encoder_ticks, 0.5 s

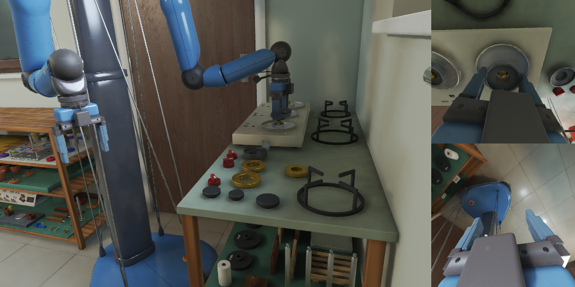R joints 2 -36 141 0 -105 -2, 215 -220 129, 0 0 -100, 0 -100 0, 94. L joints 43 2 107 0 -109 -27, 342 462 103, 0 0 -100, 28 -96 0, 70. Torso joints 738. Base. Camera 1010 -464 384, -71 63 -32, 68 73 -7
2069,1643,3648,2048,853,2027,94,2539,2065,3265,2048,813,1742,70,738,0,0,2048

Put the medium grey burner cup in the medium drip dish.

2070,1642,3649,2048,853,2026,94,2547,2046,3249,2048,848,1735,60,738,0,0,2048
